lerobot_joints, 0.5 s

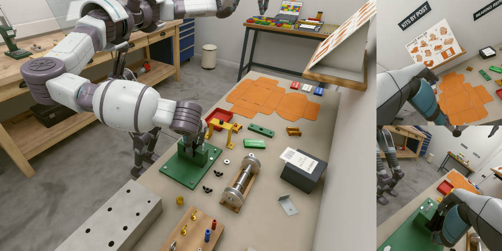R joints 98 71 -82 85 123 -77 -83, 656 -472 86, 0 0 -100, 0 100 0, 49, tips 22 22 153, 33 94 155, 9 90 154. L joints 110 43 -48 115 68 -112 57, 660 164 461, 0 0 -100, -100 0 0, 119, tips 22 14 152, 30 -130 154, 6 -130 154. Torso joints 479. Base. Camera 875 -1007 656, -32 71 -63, 91 42 0
{"right_j1.pos": 98.0, "right_j2.pos": 71.4, "right_j3.pos": -81.9, "right_j4.pos": 84.8, "right_j5.pos": 122.7, "right_j6.pos": -76.6, "right_j7.pos": -83.1, "right_grip.pos": 41, "right_thumb_x.pos": 21.9, "right_thumb_y.pos": 22.4, "right_thumb_z.pos": 153.0, "right_index_x.pos": 33.5, "right_index_y.pos": 93.8, "right_index_z.pos": 154.7, "right_middle_x.pos": 9.0, "right_middle_y.pos": 90.2, "right_middle_z.pos": 154.5, "left_j1.pos": 110.1, "left_j2.pos": 42.6, "left_j3.pos": -47.9, "left_j4.pos": 114.5, "left_j5.pos": 68.0, "left_j6.pos": -111.6, "left_j7.pos": 57.1, "left_grip.pos": 100, "left_thumb_x.pos": 21.5, "left_thumb_y.pos": 13.6, "left_thumb_z.pos": 151.9, "left_index_x.pos": 29.9, "left_index_y.pos": -129.6, "left_index_z.pos": 153.6, "left_middle_x.pos": 5.8, "left_middle_y.pos": -130.1, "left_middle_z.pos": 154.5, "t1.pos": 479.5, "forward.pos": 0.0, "left.pos": 0.0, "turn_left.pos": 0.0}

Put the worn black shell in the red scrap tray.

{"right_j1.pos": 100.4, "right_j2.pos": 72.0, "right_j3.pos": -79.3, "right_j4.pos": 86.0, "right_j5.pos": 122.4, "right_j6.pos": -80.4, "right_j7.pos": -79.9, "right_grip.pos": 29, "right_thumb_x.pos": 22.7, "right_thumb_y.pos": 42.4, "right_thumb_z.pos": 149.1, "right_index_x.pos": 32.5, "right_index_y.pos": 81.6, "right_index_z.pos": 152.7, "right_middle_x.pos": 8.2, "right_middle_y.pos": 80.2, "right_middle_z.pos": 151.5, "left_j1.pos": 110.0, "left_j2.pos": 42.7, "left_j3.pos": -47.9, "left_j4.pos": 114.6, "left_j5.pos": 68.0, "left_j6.pos": -111.5, "left_j7.pos": 57.1, "left_grip.pos": 100, "left_thumb_x.pos": 21.5, "left_thumb_y.pos": 13.6, "left_thumb_z.pos": 151.9, "left_index_x.pos": 29.9, "left_index_y.pos": -129.6, "left_index_z.pos": 153.6, "left_middle_x.pos": 5.8, "left_middle_y.pos": -130.1, "left_middle_z.pos": 154.5, "t1.pos": 479.8, "forward.pos": -0.1, "left.pos": 0.1, "turn_left.pos": 0.0}
